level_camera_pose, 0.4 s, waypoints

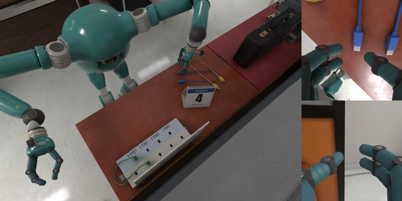R -341 676 48, 41 11 -90, -90 -10 -42, 23, tips 0 -21 146, 12 19 147, -12 19 147. L 189 791 634, -14 99 1, 0 2 -100, 31, tips 0 27 145, 12 -21 146, -12 -21 146. Base. Camera 844, 2 89 46, 100 -2 0
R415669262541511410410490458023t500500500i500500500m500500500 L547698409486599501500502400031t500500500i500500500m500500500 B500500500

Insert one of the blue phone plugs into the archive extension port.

R415669262541511409410490458023 L548698408487599501501501400022t500493500i500505500m500505500
